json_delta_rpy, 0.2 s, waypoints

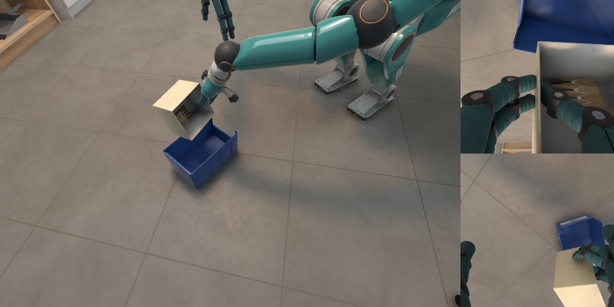R 560 -238 400, 0 0 -100, 0 100 0, 126, tips 0 -75 146, 12 74 147, -12 74 147. L 695 -127 230, 21 -44 -87, 90 43 0, 0, tips 0 7 145, 12 -7 146, -12 -7 146. Camera 896 418 763, -25 -50 -83, -84 53 -6

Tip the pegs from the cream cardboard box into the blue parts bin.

{"right": {"position": {"x": -0.1, "y": -0.1, "z": 0.0}}, "left": {"position": {"x": 2.6, "y": -13.8, "z": -5.2}, "rotation": {"roll": -6.2, "pitch": -3.2, "yaw": 1.4}, "thumb": {"thumb_x": 0.0, "thumb_y": -21.7, "thumb_z": -13.0}, "index": {"index_x": 0.0, "index_y": 16.2, "index_z": -8.0}, "middle": {"middle_x": 0.0, "middle_y": 17.0, "middle_z": -8.5}}}
